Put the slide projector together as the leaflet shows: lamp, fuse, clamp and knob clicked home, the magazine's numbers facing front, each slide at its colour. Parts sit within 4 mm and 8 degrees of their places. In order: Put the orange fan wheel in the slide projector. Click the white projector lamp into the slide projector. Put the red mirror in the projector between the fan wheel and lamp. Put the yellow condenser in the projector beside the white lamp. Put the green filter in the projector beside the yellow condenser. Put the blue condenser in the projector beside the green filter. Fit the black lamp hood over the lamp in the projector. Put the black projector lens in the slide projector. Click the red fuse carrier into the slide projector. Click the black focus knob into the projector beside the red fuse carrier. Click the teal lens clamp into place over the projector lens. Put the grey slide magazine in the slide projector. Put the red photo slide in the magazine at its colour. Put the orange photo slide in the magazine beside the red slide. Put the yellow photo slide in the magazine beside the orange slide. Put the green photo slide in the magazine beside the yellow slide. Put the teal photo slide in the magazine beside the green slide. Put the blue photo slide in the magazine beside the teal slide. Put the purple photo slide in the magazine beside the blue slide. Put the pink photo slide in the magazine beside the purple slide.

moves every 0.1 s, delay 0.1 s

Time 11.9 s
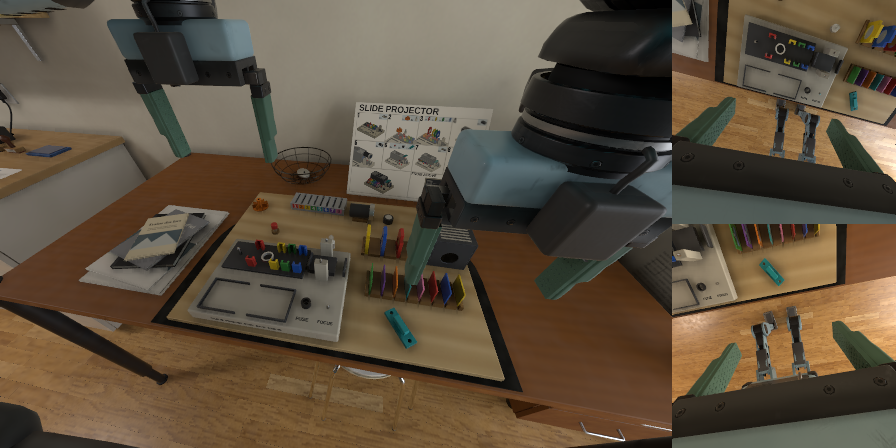C542 R533544279500600500599500488110e607506264 L466532318500600500599500487110e400501284 E507542

hold
L494500497
L485500493
L472500487
L459500481
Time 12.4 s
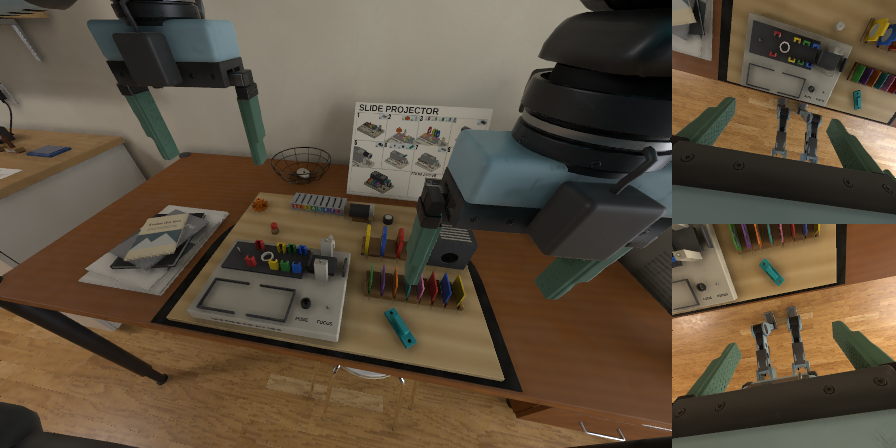C542 R533544279500600500599500488110e607506264 L461532316500600500599500487110e397502282 E507542

L450500478e459512474
L449500477e460514471
L458500480e469514476
L471500486e479511483
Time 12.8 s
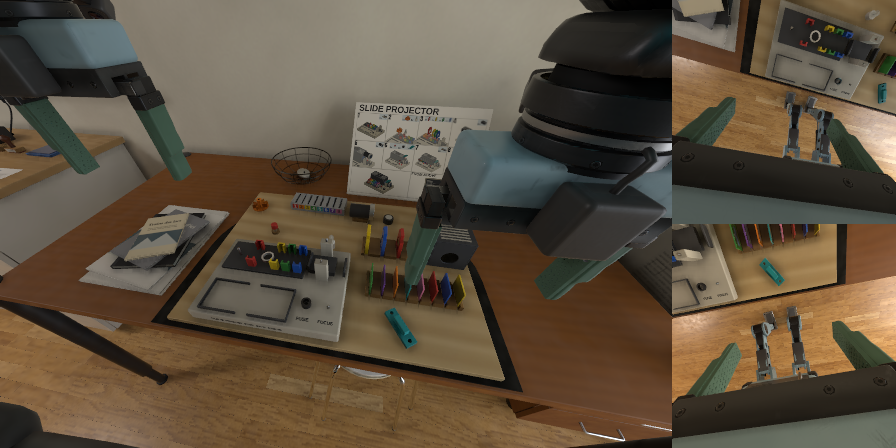C542 R533544279500600500599500488110e608506264 L440532306500600500599500488110e380508272 E507542

L484500493e489506490
L494500498
hold
hold
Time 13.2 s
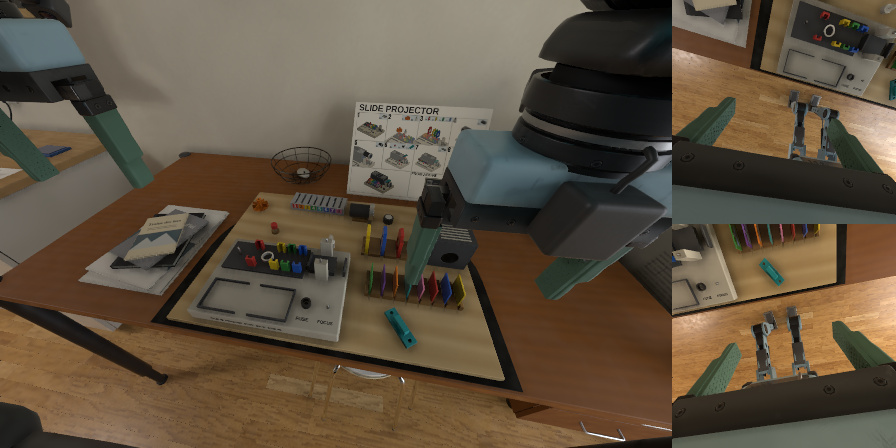C542 R533544279500600500599500488110e607506264 L434532304500600500599500487110e374511267 E507542

hold
R500497500e499509508 L500497499e501505506
R500489499e495519518 L500489499501500500500e501501508
R499481500501500500500e491520522 L500481500e501488503
R499476500e488514519 L500475500e502478499
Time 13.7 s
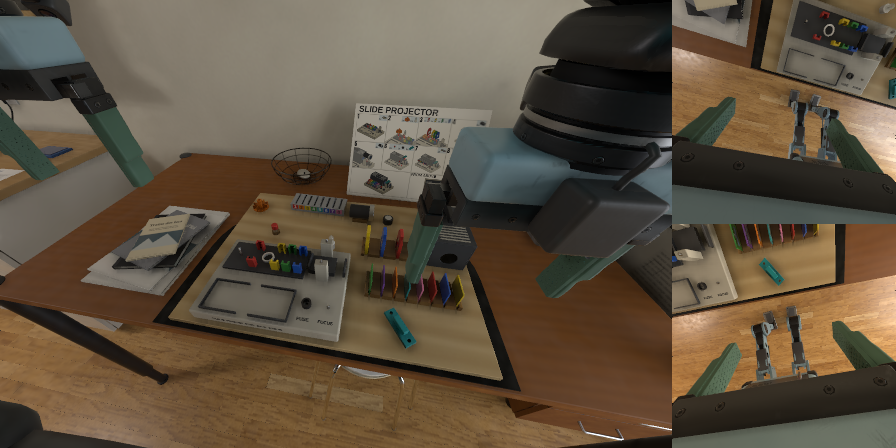C542 R534544279500600500599500489110e607512269 L434532304500600500599500487110e374513269 E507542

R500474500500501500500e486509515 L500474499e502477498
R500477500e490499508 L500478500e502479499
R500484501e497490500 L500484501e500481498
R500494501499500500500e501492497 L500494501499500500500e500488499
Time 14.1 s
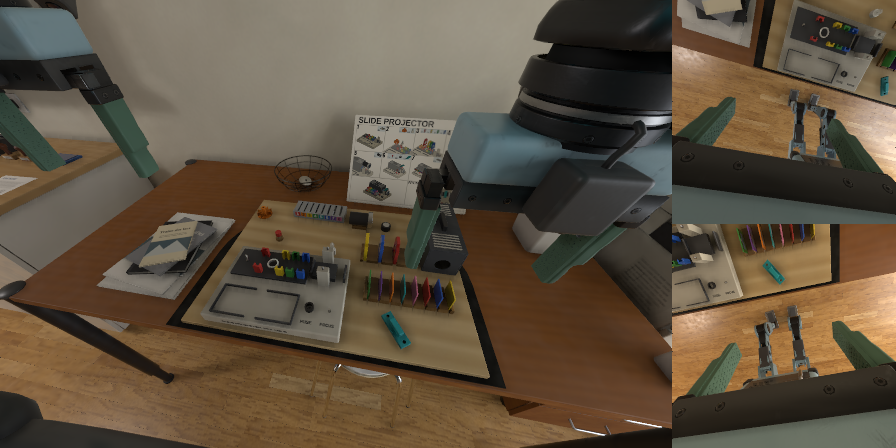C542 R534543282500600500599500488110e602525278 L435531307500600501599500487110e376514272 E507542

R500501501 L500501501
hold
hold
hold
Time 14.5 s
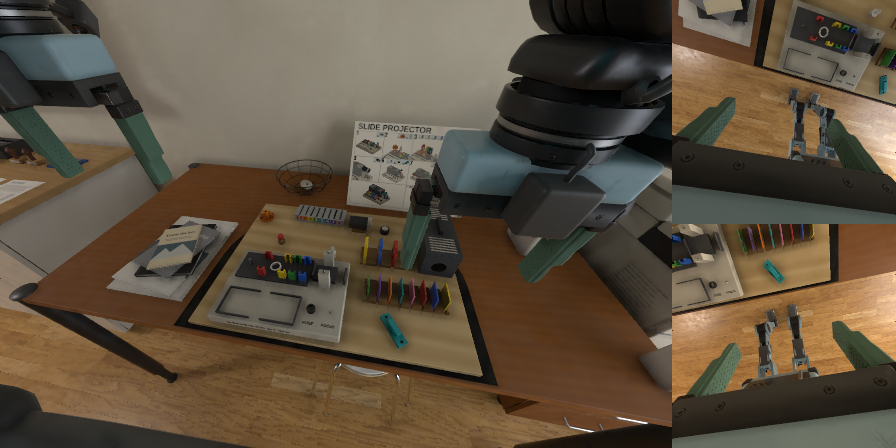C542 R534546285500600499599500488110e602528279 L435534309500600500599500487110e376516273 E507542

hold
B500501501
B502505503
B503509507
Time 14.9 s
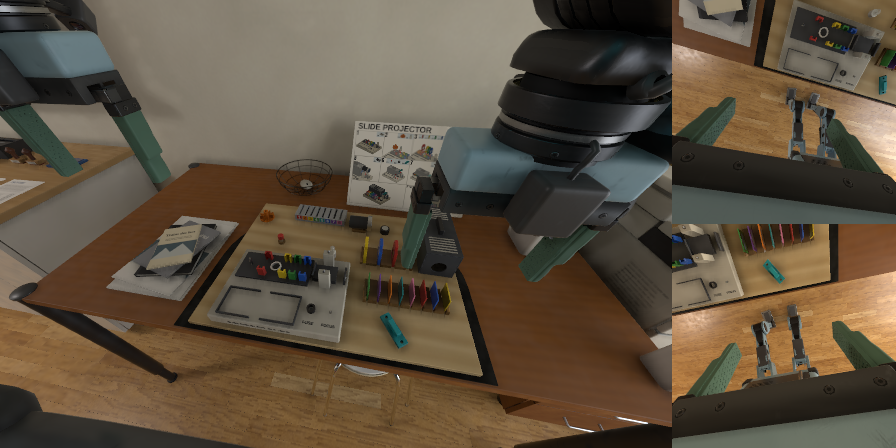C542 R534546285500600499599500488110e602528279 L435534309500600500599500487110e376515273 E507542

B505513510
B506518513
B507522515
B508525518
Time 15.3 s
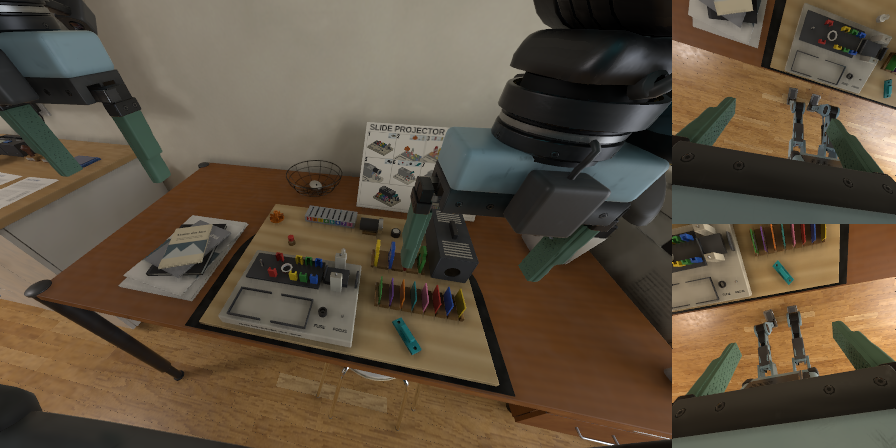C542 R534546285500600500599500488110e602528279 L435534309500600500599500487110e375515273 E507542

B509527521
B510530523
B511533524
B512535525
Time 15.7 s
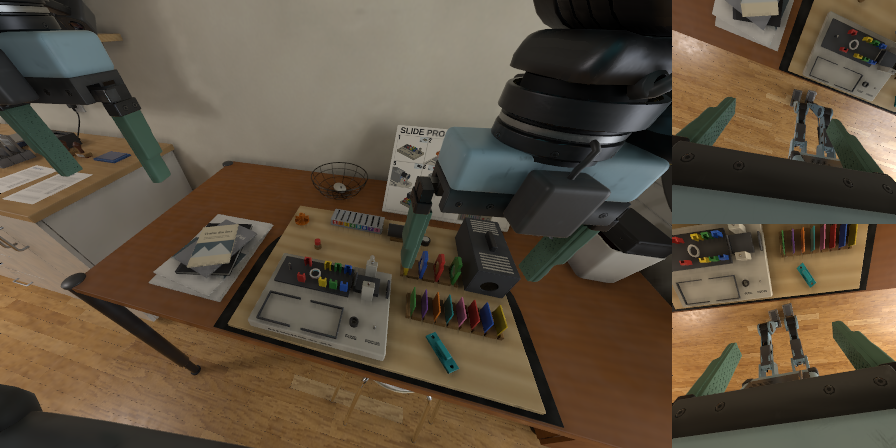C542 R534546285500600500599500488110e602528279 L435534309500600500599500487110e375515273 E507542

B512536527
B512537528
B512537528
B512537528
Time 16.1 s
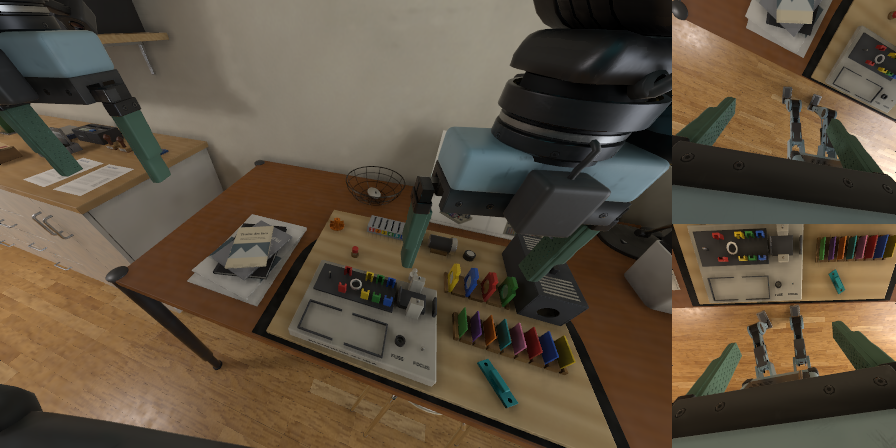C542 R534546285500600499599500488110e602528279 L435534309500600500599500487110e376515273 E507542

B512537527
B512536526
B512534525
B511532524
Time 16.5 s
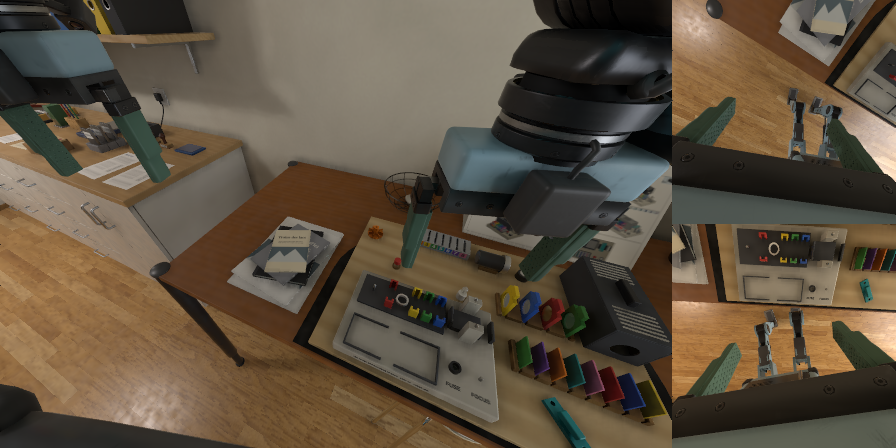C542 R534546285500600499599500488110e602528279 L435534309500600500599500487110e376515273 E507542

B510530522
B509527520
B508524518
B506520515
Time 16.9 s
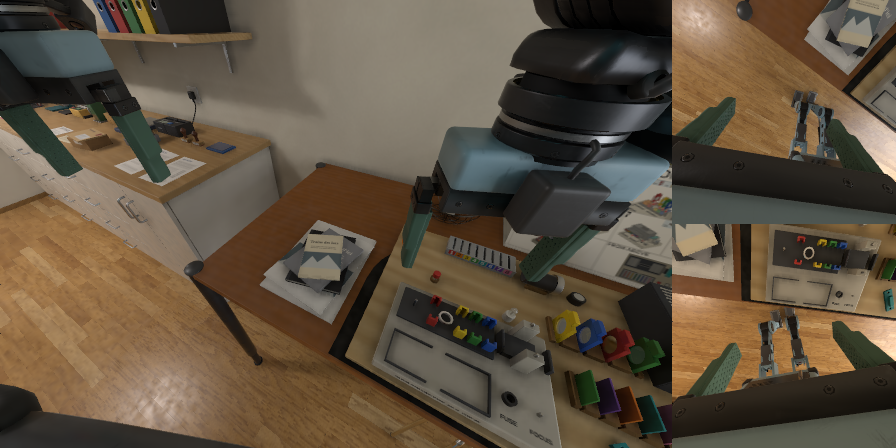C542 R534546285500600499599500488110e602528279 L435534309500600500599500487110e376515273 E507542

B505516512
B504512509
B503509506
B502504503
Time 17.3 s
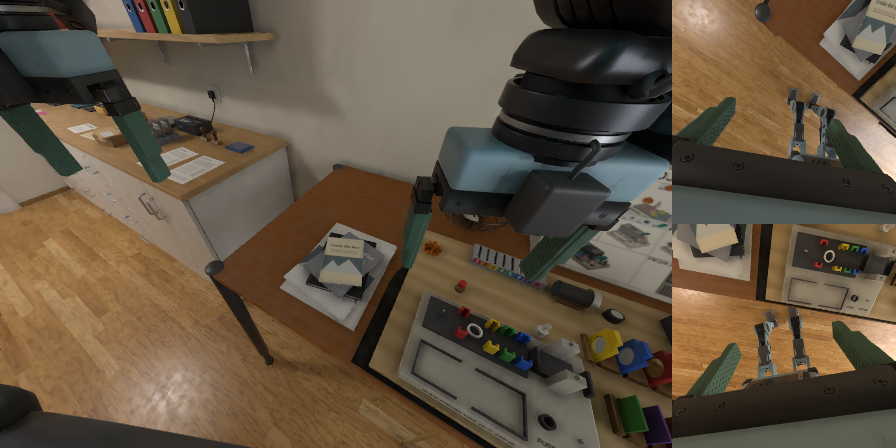C542 R534546285500600499599500488110e602528279 L435534309500600500599500487110e376515273 E507542

hold
hold
hold
hold
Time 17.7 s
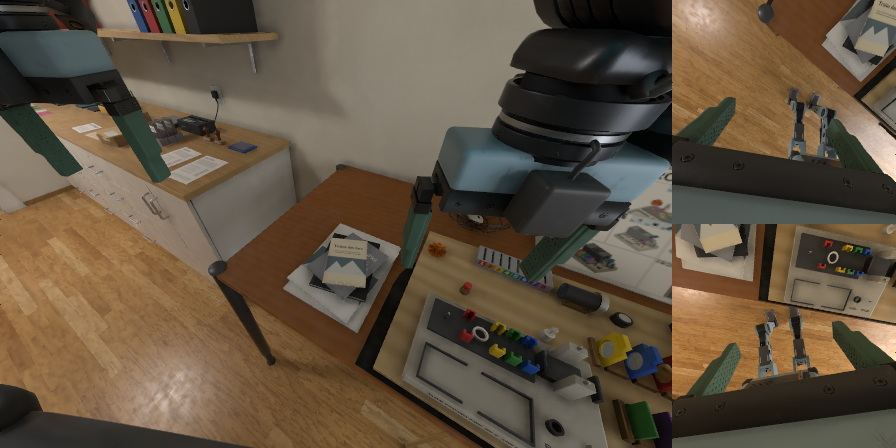C542 R534546285500600500599500488110e602528279 L435534309500600500599500487110e376515273 E507542

hold
R500500500
hold
hold
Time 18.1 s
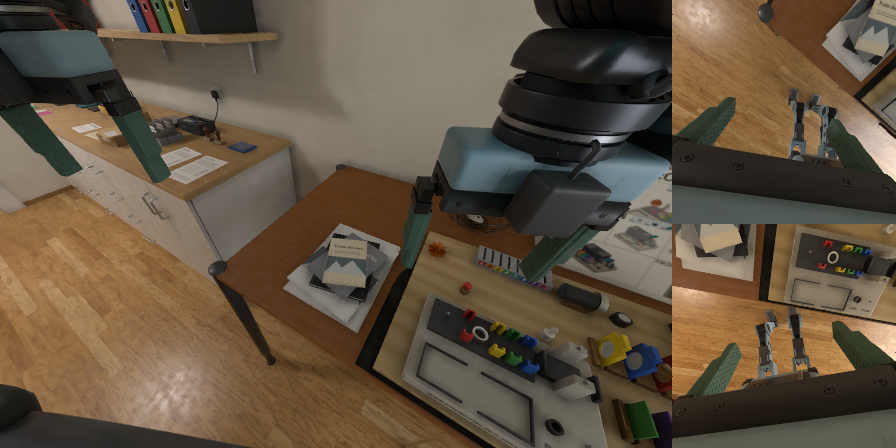C542 R534546285500600500599500488110e602528279 L435534309500600500599500487110e376515273 E507542

hold
hold
E490502
E464506
E431512
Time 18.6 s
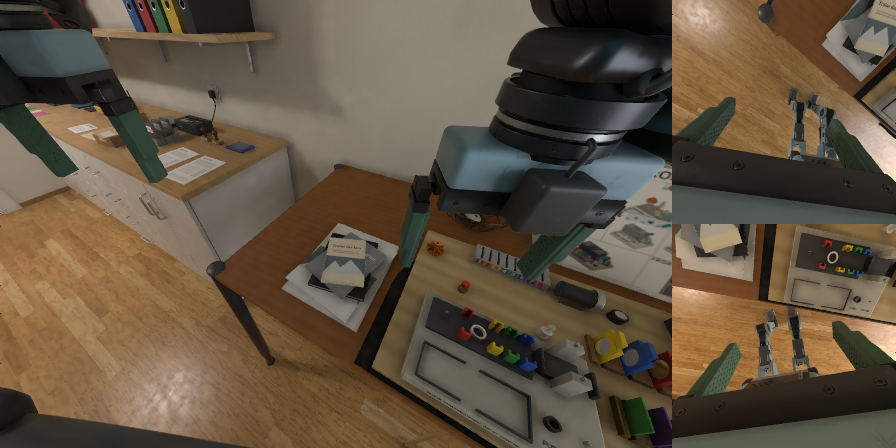C542 R533546285500600500600500490110e601528282 L433534308500600500599500489110e375515271 E506542

E406516
E399517
E413515
E444509
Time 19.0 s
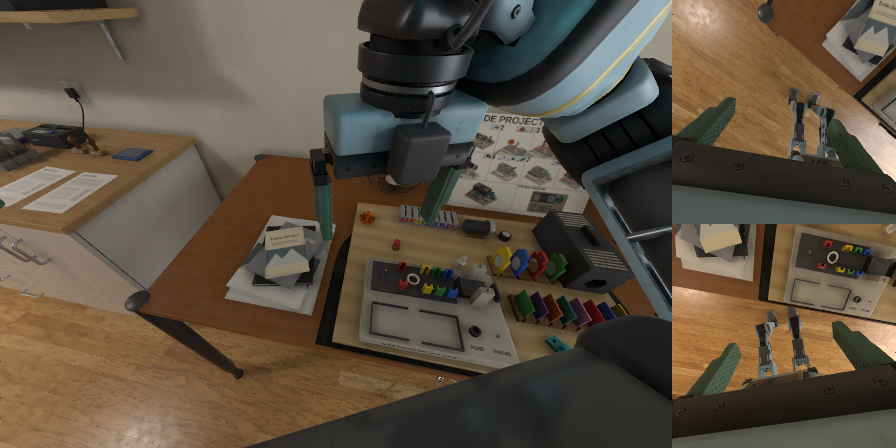C546 R509544294500600500596500528110e574526316 L408532278500600500596500527110e368514221 E484546

hold
hold
hold
hold
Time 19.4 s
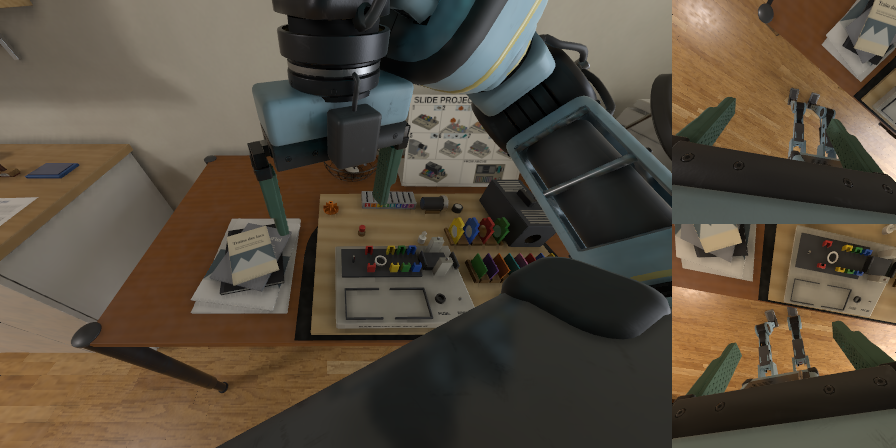C547 R500544295500600500591500541110e561526326 L402532265500600500591500541110e370513203 E476547

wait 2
R500506508500503500460e508499500
R499513518500507500460e516496499
R499521531500512500460e524495499
R499528541500516500460e526492495
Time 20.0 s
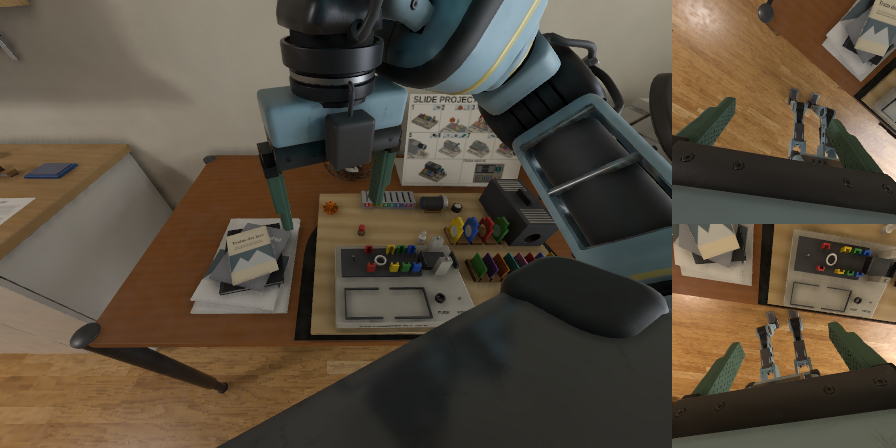C547 R500547299500600499593500537094e564525326 L402532264500600500591500541110e370513203 E476547

R499533547500519500460e523493496
R498534549500520500469e514502499
R498534550501520500500
R498535550501520500500
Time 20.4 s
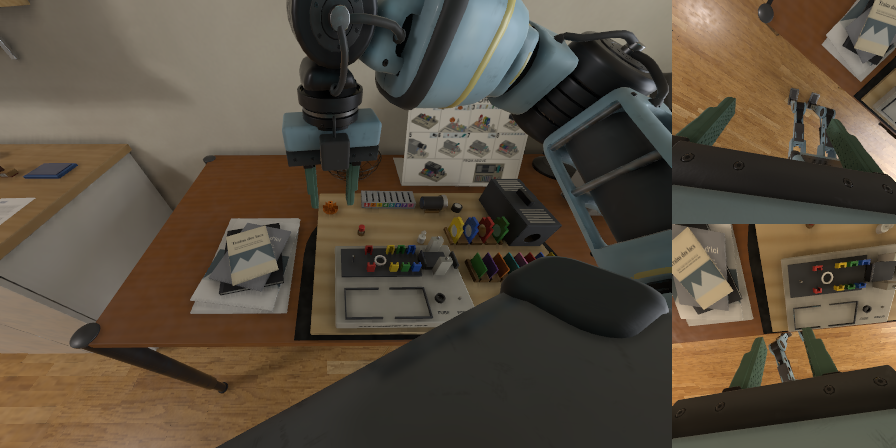C547 R499560319500600499600500510037e573524325 L402532264500600500591500541110e370513203 E476547

R498535550501520500500
R497534549501520500500
R497535549501520500500
R497535549501520501500
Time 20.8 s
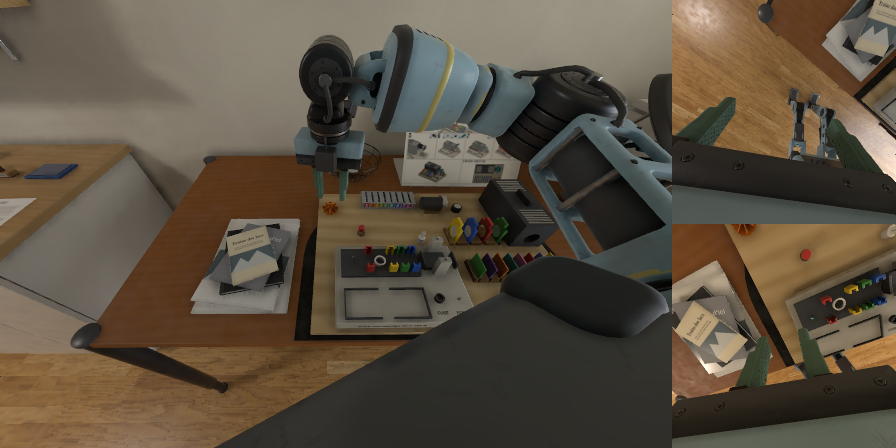C547 R498575341501600499598499479035e572532326 L402532265500600500591500541110e370513203 E476547

R497535550501520501500
R497535549500520500500
R497536548500520500500
R497536546501519500500
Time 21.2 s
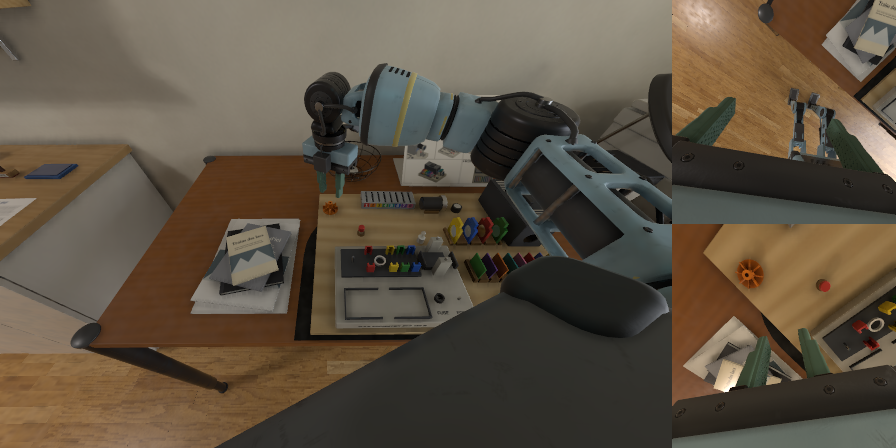C547 R497590363500600499587500451035e565540328 L402532265500600500591500541110e370513203 E476547

R497536537501515500500
R497535526501511500500
R498530515501506500500
R498522506500503500500
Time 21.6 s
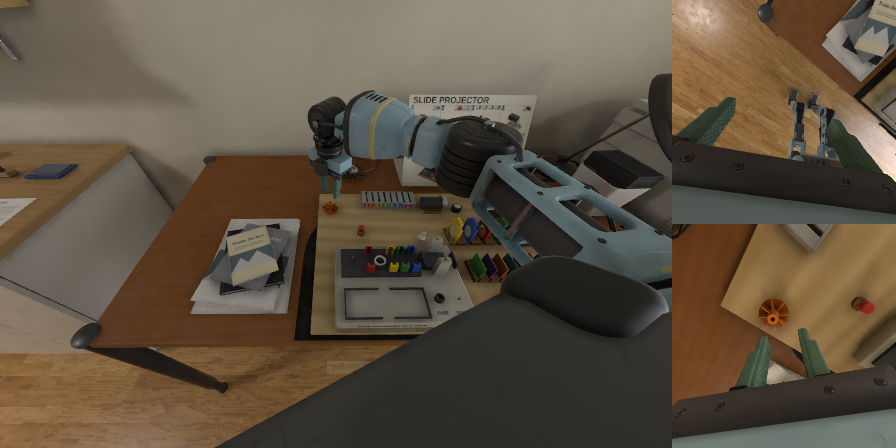C547 R497606379500600500573500432035e553547327 L402532265500600500591500541110e370513203 E476547

R499513501
hold
hold
hold
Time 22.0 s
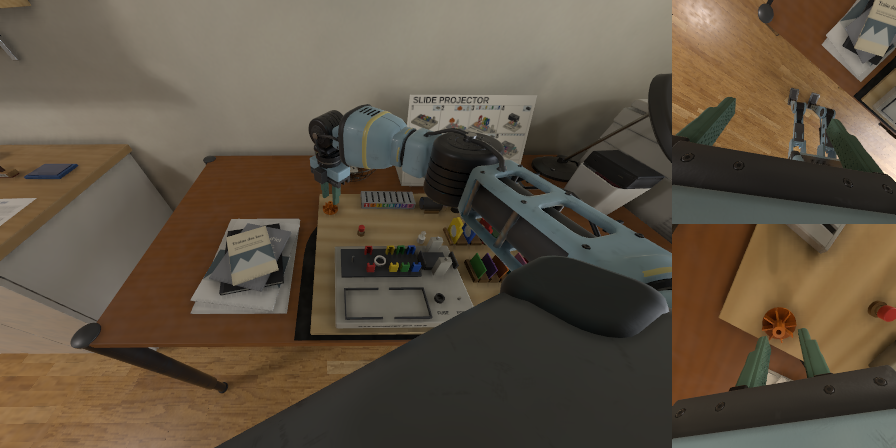C547 R496612381500600500571500430035e550551326 L402532265500600500591500541110e370513203 E476547

R498507503
R498515506500499501500
R498518504
R499515501
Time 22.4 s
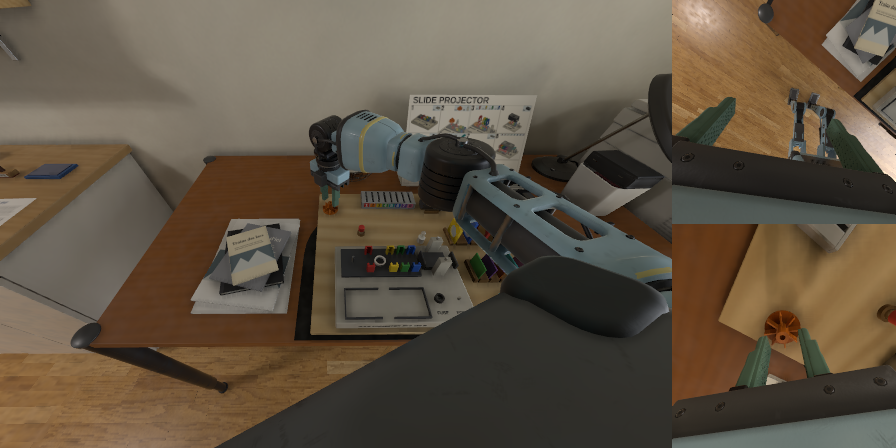C547 R496616383500600500572500431035e548552326 L402532265500600500591500541110e370513203 E476547

R500509500
R500503500
hold
hold
R500500500500500500492
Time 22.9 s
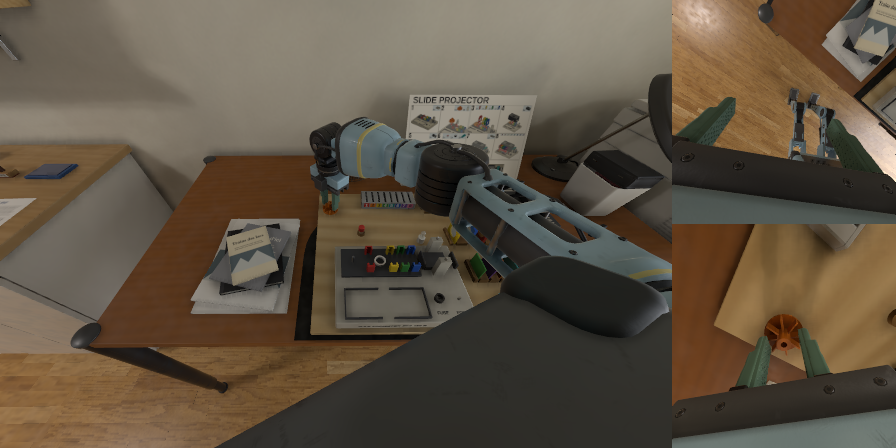C547 R496620383499600500572500431035e546555325 L402532265500600500591500541110e370513203 E476547

hold
R500500500500500500492
hold
R500500500500500500492
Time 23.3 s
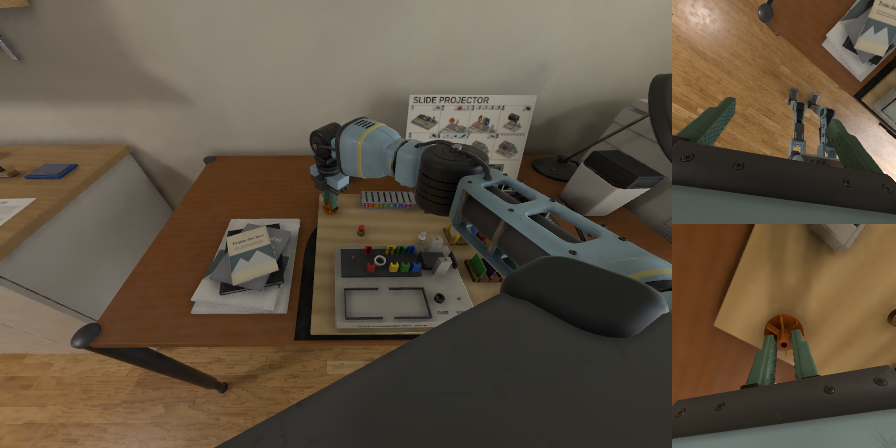C547 R496620383499600500572500431020e546555325 L402532265500600500591500541110e370513203 E476547

hold
R500500500500500500493
hold
R500498500500501500500
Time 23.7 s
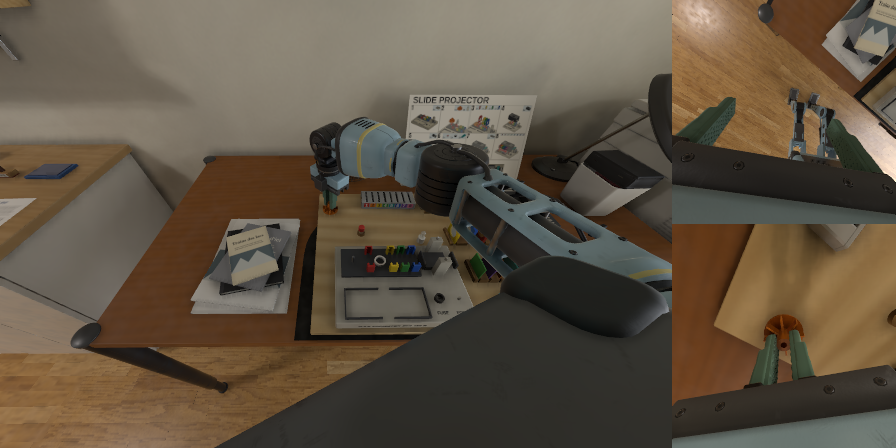C547 R496620383499600500572500431015e546555325 L402532265500600500591500541110e370513203 E476547

R501490497500502500500
R502482491500505500500
R505481480501511500500
R508486469500516500500
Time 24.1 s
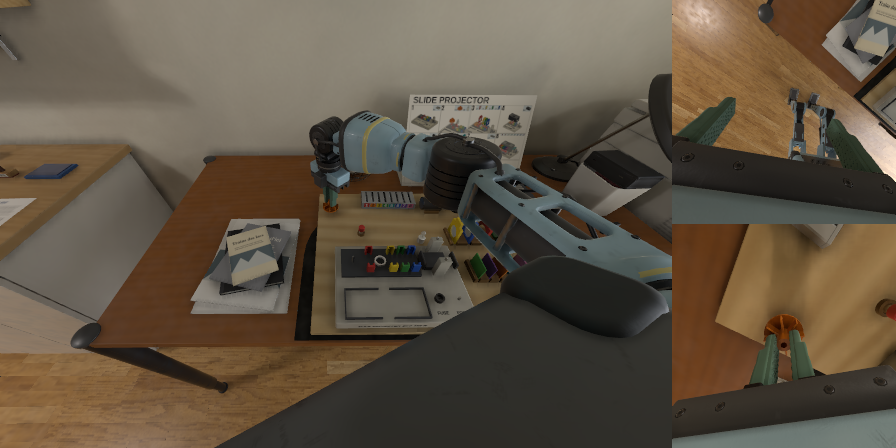C547 R496614380500600500567501426015e550552326 L402532265500600500591500541110e370513203 E476547

R511488464500519500500
R512487457500524501500
R513485449499527501500
R514483444499530500500
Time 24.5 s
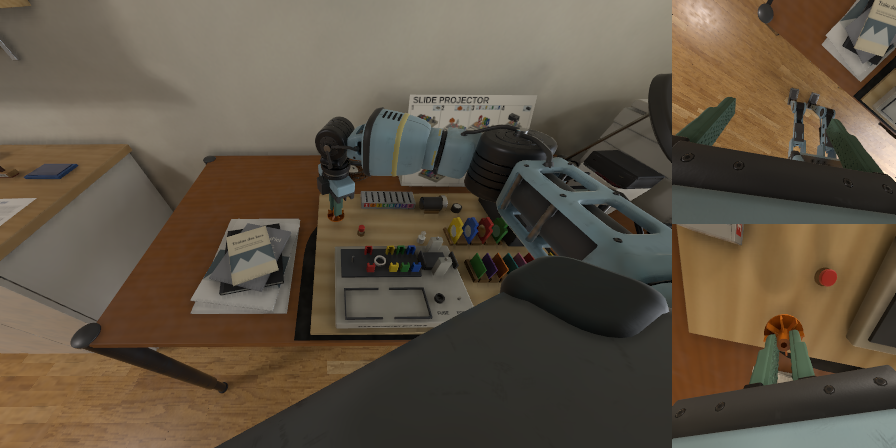C547 R501609362499600501541502409015e568549327 L402532265500600500591500541110e370513203 E476547

R515482441499532500500
R516483441499532500500e528490495
R515484443499531500500
R512493455499524500500
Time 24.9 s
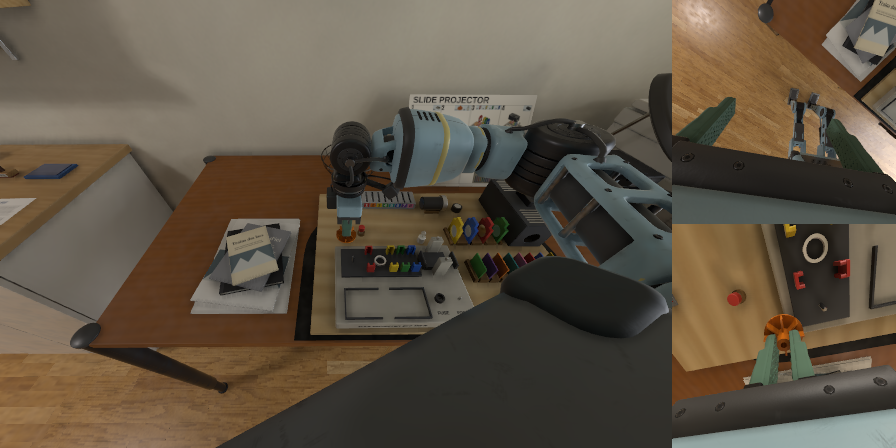C547 R508601337500600501495501400015e583545325 L402532264500600500591500541110e370513203 E476547

R507504473499514500500
R503508487499507500500
hold
R500501500
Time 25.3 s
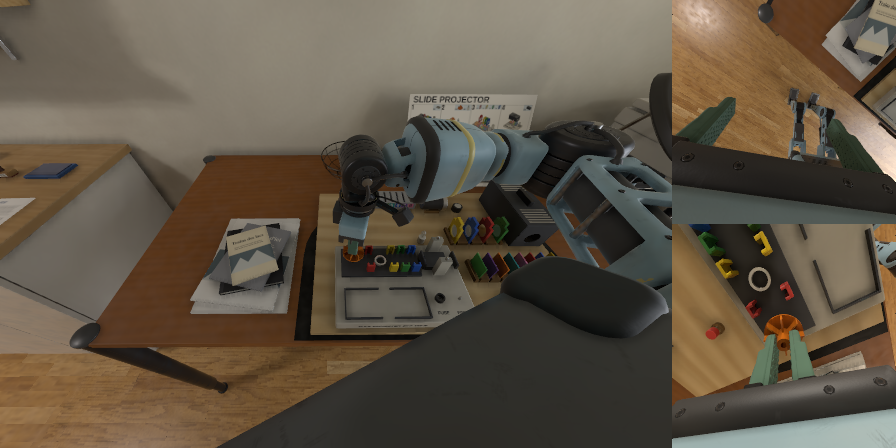C547 R510602326500600501476500403015e587545324 L402532264500600500591500541110e370513203 E476547

hold
hold
R500502500
R499505499500501500500
R499507499
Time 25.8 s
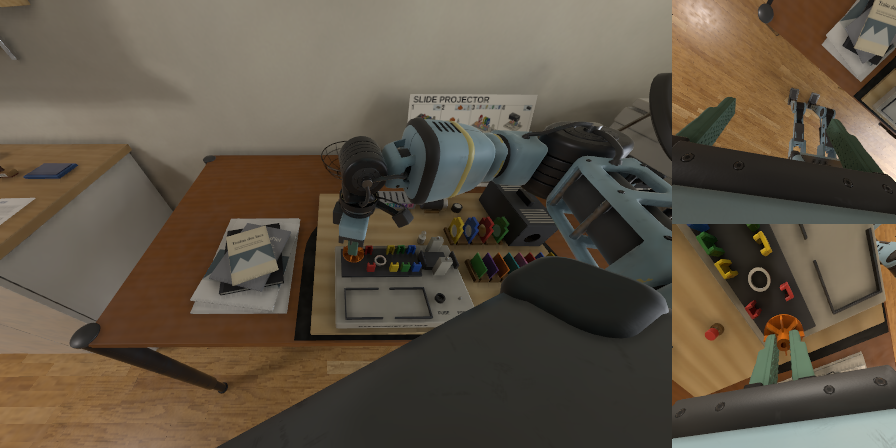C547 R510603326500600500476500403015e587546324 L402532264500600500591500541110e370513203 E476547

R500506499
R500503501
R501501503
R501501503
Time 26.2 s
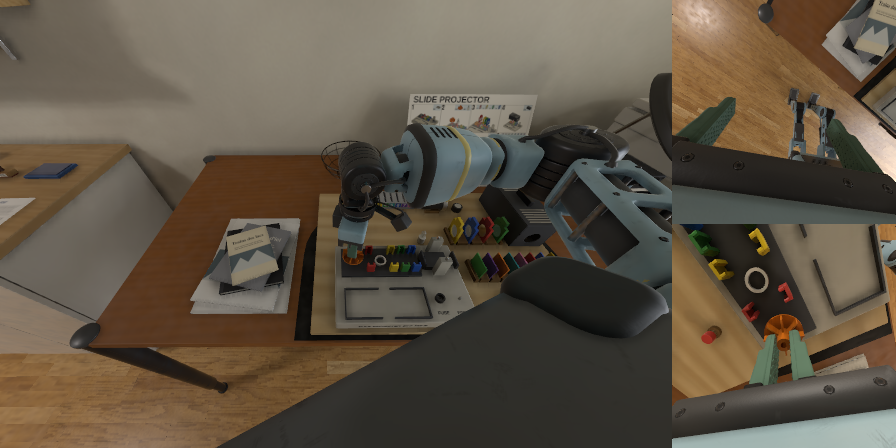C547 R510605326500600500475500403015e587547324 L402532264500600500591500541110e370513203 E476547

R500503500
R499507499
R499512500
R499512500
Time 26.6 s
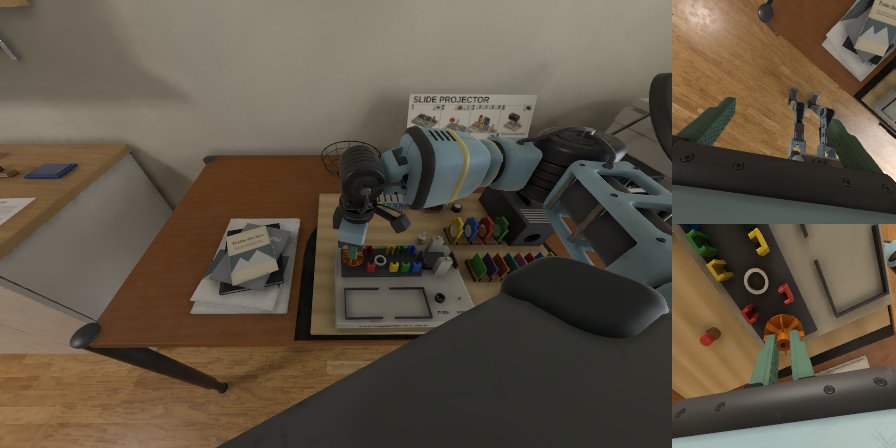C547 R510607326500600500475500403015e587548324 L402532264500600500591500541110e370513203 E476547

R499510500
R499507500
hold
hold
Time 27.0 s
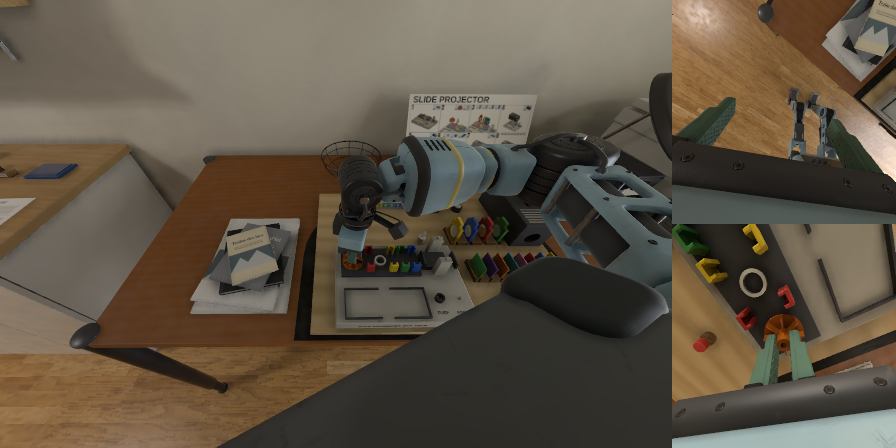C547 R510611326500600501475501403015e587550324 L402532264500600500591500541110e370513203 E476547

R499500500500500500520
hold
hold
hold
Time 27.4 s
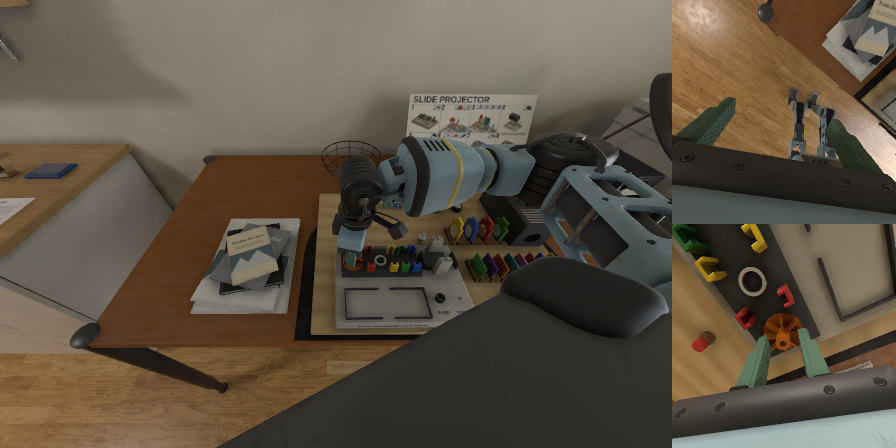C547 R510611326500600501475501403035e587550324 L402532264500600500591500541110e370513203 E476547

R501499500
R501492500
R502482501500501500500
R517480508500510500500e516487495
